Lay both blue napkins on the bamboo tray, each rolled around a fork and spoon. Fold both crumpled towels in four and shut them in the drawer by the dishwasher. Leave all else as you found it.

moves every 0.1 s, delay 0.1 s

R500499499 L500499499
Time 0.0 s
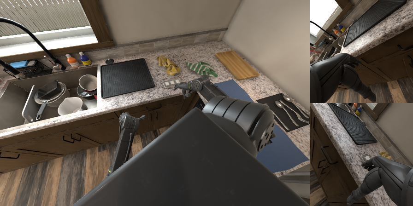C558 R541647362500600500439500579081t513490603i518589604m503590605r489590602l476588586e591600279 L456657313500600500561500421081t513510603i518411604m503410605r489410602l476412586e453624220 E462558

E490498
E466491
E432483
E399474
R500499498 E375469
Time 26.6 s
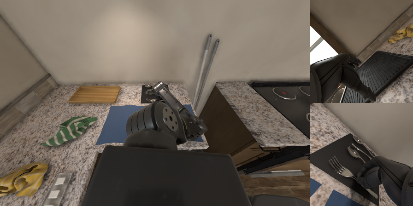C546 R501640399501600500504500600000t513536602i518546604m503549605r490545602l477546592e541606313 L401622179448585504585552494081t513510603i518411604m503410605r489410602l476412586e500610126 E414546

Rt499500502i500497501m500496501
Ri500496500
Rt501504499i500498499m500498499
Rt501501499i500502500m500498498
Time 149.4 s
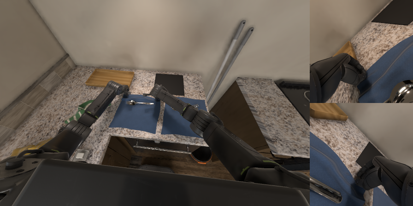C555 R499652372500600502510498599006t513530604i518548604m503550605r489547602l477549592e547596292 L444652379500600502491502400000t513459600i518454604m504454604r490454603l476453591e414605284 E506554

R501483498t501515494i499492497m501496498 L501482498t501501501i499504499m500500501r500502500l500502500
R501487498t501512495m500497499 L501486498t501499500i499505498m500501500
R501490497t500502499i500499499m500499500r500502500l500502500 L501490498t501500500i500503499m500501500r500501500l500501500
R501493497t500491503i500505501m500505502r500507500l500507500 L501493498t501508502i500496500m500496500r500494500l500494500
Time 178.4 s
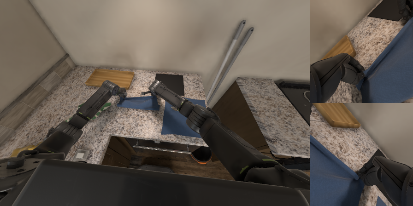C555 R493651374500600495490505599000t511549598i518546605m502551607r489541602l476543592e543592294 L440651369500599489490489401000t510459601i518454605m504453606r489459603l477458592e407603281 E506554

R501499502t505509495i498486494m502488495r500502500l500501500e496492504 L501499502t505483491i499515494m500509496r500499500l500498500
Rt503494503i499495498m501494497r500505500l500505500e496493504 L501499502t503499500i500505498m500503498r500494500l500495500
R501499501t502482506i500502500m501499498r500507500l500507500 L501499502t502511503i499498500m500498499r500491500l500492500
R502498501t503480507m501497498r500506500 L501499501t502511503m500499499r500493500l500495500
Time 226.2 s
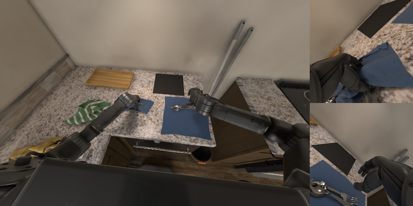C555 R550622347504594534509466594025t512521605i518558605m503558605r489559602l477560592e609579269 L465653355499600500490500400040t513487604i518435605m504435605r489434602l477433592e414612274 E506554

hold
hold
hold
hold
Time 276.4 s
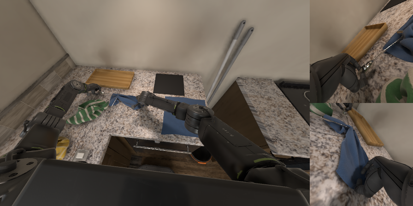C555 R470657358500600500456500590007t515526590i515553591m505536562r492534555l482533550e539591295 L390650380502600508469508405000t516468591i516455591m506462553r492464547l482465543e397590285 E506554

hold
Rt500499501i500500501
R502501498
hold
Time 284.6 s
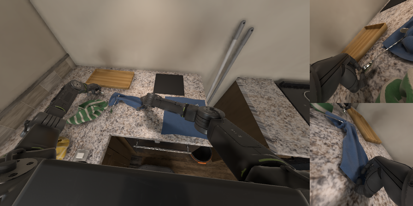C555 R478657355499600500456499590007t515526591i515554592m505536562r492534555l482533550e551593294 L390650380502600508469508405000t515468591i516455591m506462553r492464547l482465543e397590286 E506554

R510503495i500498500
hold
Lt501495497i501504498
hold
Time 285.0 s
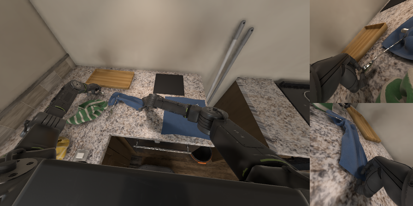C555 R480657354499600500456500590006t515526591i515553591m505536562r492534555l482533550e553593294 L390650380502600508469508405000t515468591i516455591m506462553r492464547l482465543e397590286 E506554

hold
hold
R503499498i499500501
R503494498
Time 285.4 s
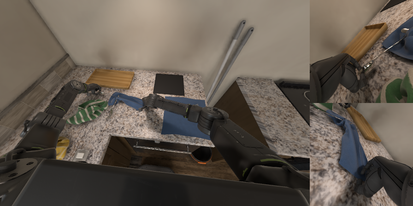C555 R480657354500600500456500590006t515526591i515553591m505536562r492534555l482533550e554593294 L390650380502600508469508405000t515468591i516455591m506462553r492464547l482465543e397590285 E506554

R502488499
R501482499 Lt501494497
R501478499
R501477499i500500499
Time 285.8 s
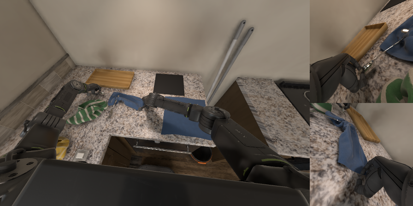C555 R481654353500600500456500590007t515525591i515553592m505536562r492534555l482533550e555592294 L390650380502600508469508405000t515468591i516455591m506462553r492464547l482465543e397590285 E506554

R501478499
R501481498
R501485498
R501488499
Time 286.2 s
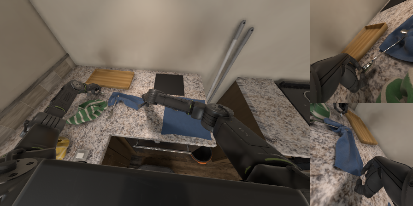C555 R481647353500600500456500590007t514525591i515553591m505536562r492534555l482533550e557590296 L390650380502600508469508405000t515468591i516455591m506462553r492464547l482465543e397590285 E506554

hold
hold
hold
hold
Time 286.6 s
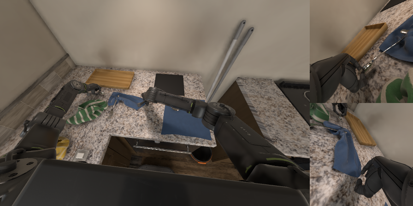C555 R481644353500600500456500590007t514525591i515553591m505536562r492534555l482533550e557589296 L390650380502600508469508405000t515468591i516455591m506462553r492464547l482465543e397590285 E506554

Rt500499501i500502502m500500501
Rt500494507i499509509m499501510r500499504l500500501
Rt500482513i498521514m499508527r499501521l501497511
Rt500473512i499529510m498532539r497522542l499508532
Rt499474507i502523504m499550532r498549542l495535539
Rt499481501m499545516r499550526l493553525
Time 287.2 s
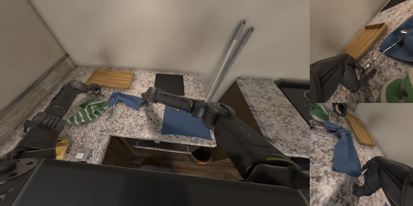C555 R481644353500600500456500590037t515509603i513574605m504544589r491535578l483530563e557589296 L390650380502600508469508405000t515468591i516455591m506462553r492464547l482465543e397590285 E506554

Rt498490498i504505499r500537506
Ri503503499m500510499r500515498l499523496
Rr500508498l500510495
Rl500506497
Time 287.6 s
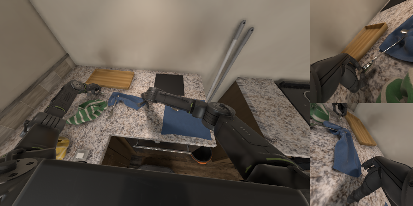C555 R481644353500600500456500590081t513491603i517587605m503588605r490587603l476582589e557589296 L390650380502600508469508405000t515468591i516455591m506462553r492464547l482465543e397590285 E506554

Rt500499500i500501500r500502500
hold
hold
hold
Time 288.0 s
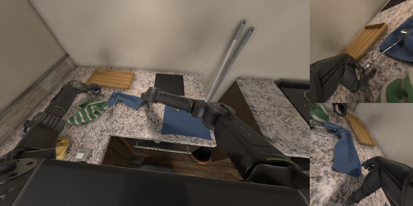C555 R481644353500600500456500590081t512489603i518590604m503590605r490590602l476588586e557589296 L390650380502600508469508405000t515468591i516455591m506462553r492464547l482465543e397590285 E506554

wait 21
Lt501494496
hold
hold
hold
hold
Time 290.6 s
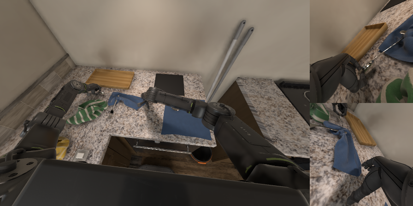C555 R481644353500600500456500590081t512489603i518589604m503590605r490590602l476588586e557589296 L390650380502600508469508405000t515467590i516455591m506462553r492464547l482465543e397590285 E506554

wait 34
Lt502495497
Rt500504501i500496501m500498500r500498500l500499501
R497499499500502500500m500496500r500496500l500497502
R492499498500504500500t500506501m500498500r500499500l500499501
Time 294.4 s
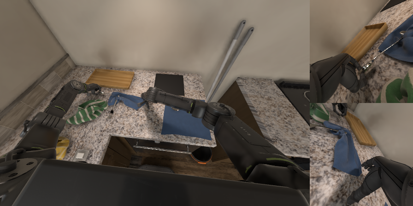C555 R481644353500600500456500590081t513491604i518587605m503589605r490589602l476587586e557589296 L390650380502600508469508405000t515467590i516455591m506462553r492464547l482465543e397590285 E506554

R484499498500508500500i500496500m500494500r500496500l501497502
R477499498500512500500t500509502i500495501m500498501r500493500l501495502e470500501
R474498499501515500500t500502500i500499500m500498500r500499500l500499500e464499501
R473498499501516500500t500504500i500496500m500495500r500497500l500498501
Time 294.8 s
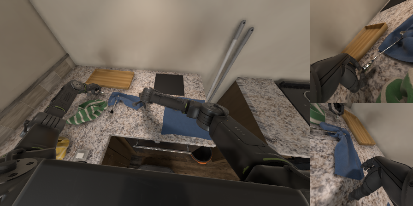C555 R475644353500600499465501594072t513498605i518582606m503584605r490583602l477582589e552589296 L389650380502600508469508405000t515467590i516455591m506462553r492464547l482465543e397590285 E506554

R474499500501516500500m500496500r500496500l500498501
R475500500501516500500t500502500i500496500m500495500r500496500l500496502
R476505501501517500500t500506500i500497500m500498500r500496500
R477510500501517500500t501516500i500492501m500495500
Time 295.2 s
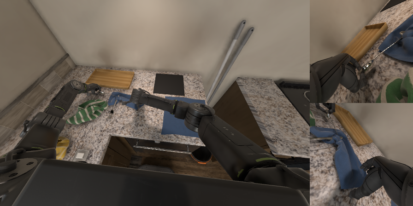C555 R466644354500600500484500599066t513501605i518578605m503580605r490580602l477580590e539589296 L390650380502600508469508405000t515467590i516455591m506462553r492464547l482465543e397590285 E506554

R483516499501513500500t500501500i500499500m500499500
R491517499t500495500i500502500m500499500l500499501
R498516499
R501513498
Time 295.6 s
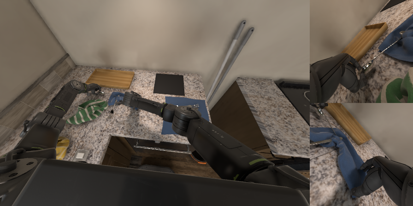C555 R461650354500600500497500600060t513504605i518576606m503577605r490578602l476579590e527589292 L390650380502600508469508405000t515467590i516455591m506462553r492464547l482465543e397590285 E506554

R502508498
Rl500501500
R501501499
hold
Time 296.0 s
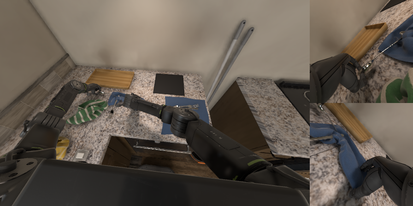C555 R461653354500600501497499600064t513501605i518577606m503577605r490578602l477578591e525590291 L390650380502600508469508405000t515467590i516455591m506462553r492464547l482465543e397590285 E506554

hold
Lt501495498i500505497
Rt500502500i500498500m500498500r500498500l500499500
Ri500499500m500499500r500495500l500496501
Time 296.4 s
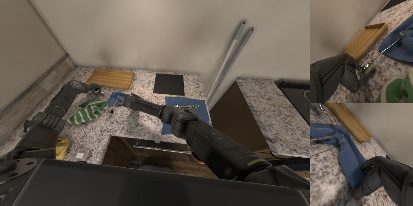C555 R461653354500600501497499600064t513501605i518577606m503577605r490578602l477578590e525590291 L390650380502600508469508405000t515468590i516455591m506462553r492464547l482465543e397590285 E506554

Rt500499500i500501500r500500499l500499501
Rt500499500i500501500r500498500l500499501
Rt500505500i500497500m500498500r500497500l500497501
Rt500502500i500498500m500499500r500501500l500501500
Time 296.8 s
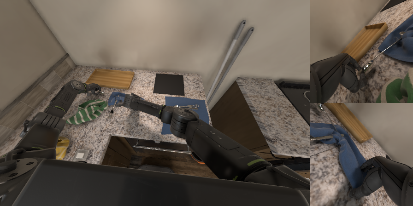C555 R461653354500600501497499600063t513501605i518577606m503576605r490575602l476577591e525590291 L390650380502600508469508405000t515468590i516455591m506462553r492464547l482465543e397590285 E506554

Rt500503500i500499500m500498500r500497500l500498500
Rt500498500m500501500r500503500
Rt500502500i500499500m500499500r500497500l500499500
Rt500507500i500497500m500498500r500497500l500500499
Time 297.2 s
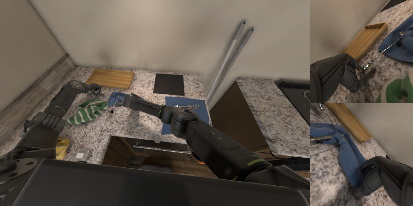C555 R461653354500600501497499600059t513504605i518575606m503575605r490574602l477572593e525590291 L390650380502600508469508405000t515468590i516455591m506462553r492464547l482465543e397590285 E506554

Rt500510500i500495500m500497500l500501499
Rt500499500i500499500r499500500l500503499
Rt500500499i500500499m500498500r500498500l499501499
Rt500505499i500496500m500496500r500495500l499498499
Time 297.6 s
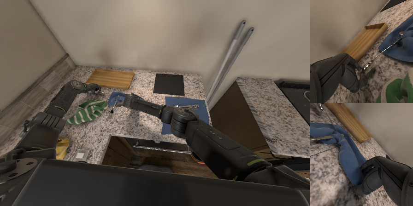C555 R461653354500600501497499600050t513510605i518572606m503572605r489571602l478570593e525590291 L390650380502600508469508405000t515468590i516455591m506462553r492464547l482465543e397590285 E506554

Rt501513498i500493499m500495499
Rt500509499i500494500r500496500l500498498
Rt500508499i500494500m500495500r500495500l500497499
Rt500503500m500495500r500494500l500495500
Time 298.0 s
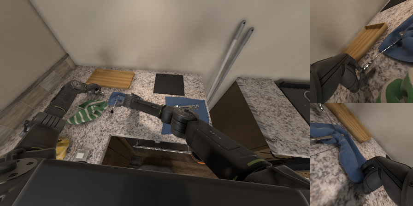C555 R461653354500600501497499600035t513519604i518566605m503568604r490566602l477567592e525590291 L390650380502600508469508405000t515468590i516455591m506462553r492464547l482465543e397590285 E506554

Rt500505499i500495499m500495500
Rm500495500r500495500l500495500
Rt500507499i500495499m500495500r500496500
Rt500509499i500495500m500495500l500497500
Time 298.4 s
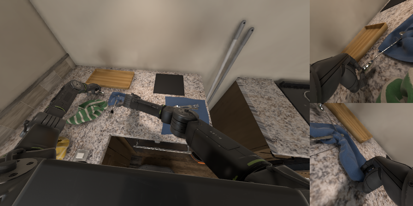C555 R461653354500600501497499600025t513524603i518561604m503561605r490559602l477561592e525590291 L390650380502600508469508405000t515468590i516455591m506462553r492464547l482465543e397590285 E506554

Rt501508498i500494499m500496499r500497500l500498500
Rt501507498i500494499m500496499r500497500l500496500
Rt500505498i500495499m500496499r500496500l500496500
Rt500504500i500497500m500497500
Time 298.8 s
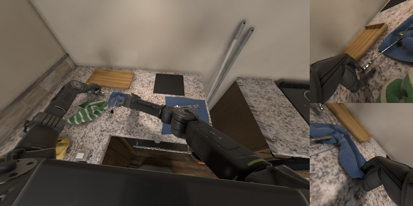C555 R461653354500600501497499600010t514533601i518554603m503556604r490556602l477557592e525590291 L390650380502600508469508405000t515468590i516455591m506462553r492464547l482465543e397590285 E506554

Ri500498500m500497500r500497500l500498500
Rt500502500i500498500l500498500
Rt500503499i500497500m500497500r500497500l500497500
Rt500503499i500497500m500497500r500497500l500497500
Ri500497500
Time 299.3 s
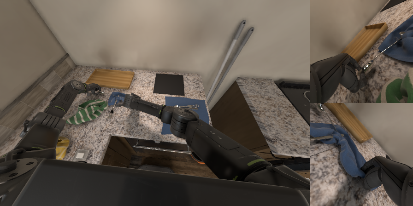C555 R461653354500600501497499600003t514536601i518551604m503552604r490552602l477554592e525590291 L390650380502600508469508405000t515468590i516455591m506462553r492464547l482465543e397590285 E506554

Rt500503500m500498500r500498500l500498500
Rt500503499i500497499m500498500r500498500l500498500
Rt500504499i500496499m500498500r500498500l500498500
Rm500497500r500498500l500498500 Li501506496
Rt500504499
Rt500505498i499495498r500498500l500498500
Ri499495499m500498499
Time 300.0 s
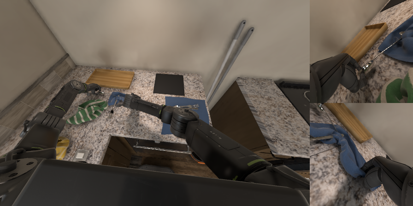C555 R461653354500600501497499600000t514537601i518550604m503548605r490547602l477549592e525590291 L390650380502600508469508405000t515468590i516455591m506462553r492464547l482465543e397590285 E506554

hold
Rt501506498
Ri500494498m500498499r500499500l500499500
hold
Rm500497499
hold
Lt501493497i502508495
Lt502490495i503510492
Li503511492
